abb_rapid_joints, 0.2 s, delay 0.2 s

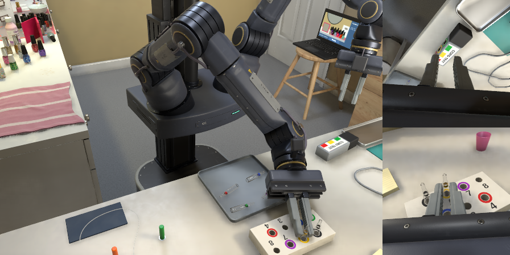R joints -8 58 4 87 -124 62 -49, 698 -205 41, 80 -50 -34, -53 -85 0, 10. L joints -12 22 -10 93 1 57 -61, 505 165 132, 16 -31 -94, 88 47 0, 22. Torso joints 354. Camera 911 -607 558, -69 45 -57, 54 84 1
T_ROB_R: MoveAbsJ [-8.3,57.5,4.1,86.9,-123.9,61.6,-48.6], vmax, fine, tool0;
T_ROB_R: g_MoveTo 10.0;
T_ROB_L: MoveAbsJ [-12.1,21.6,-9.5,92.8,1.4,56.6,-61.0], vmax, fine, tool0;
T_ROB_L: g_MoveTo 22.0;
Set_torso [354.3];

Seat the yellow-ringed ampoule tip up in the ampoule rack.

T_ROB_R: MoveAbsJ [-8.3,57.5,4.1,86.8,-123.8,61.5,-48.8], vmax, fine, tool0;
T_ROB_R: g_MoveTo 25.0;
